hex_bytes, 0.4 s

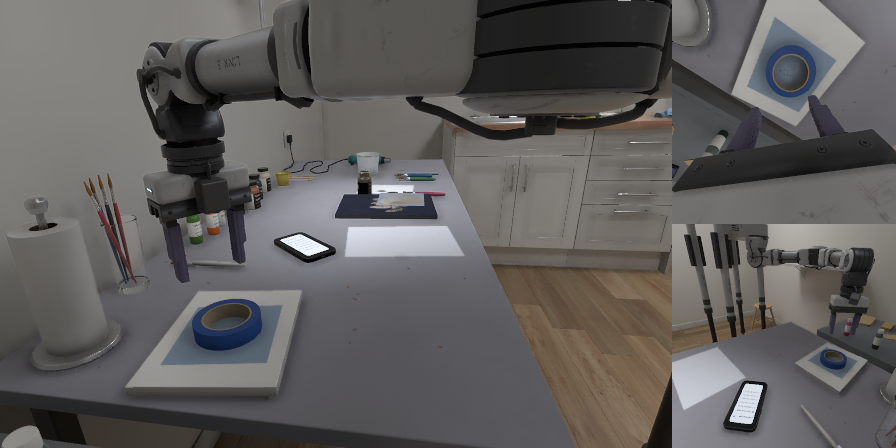R -169 205 451, -1 100 1, 75 0 66, 66. Camera 343, -1 33 94, 100 4 0

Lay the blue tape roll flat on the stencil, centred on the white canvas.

7FB80A7F280080080066E
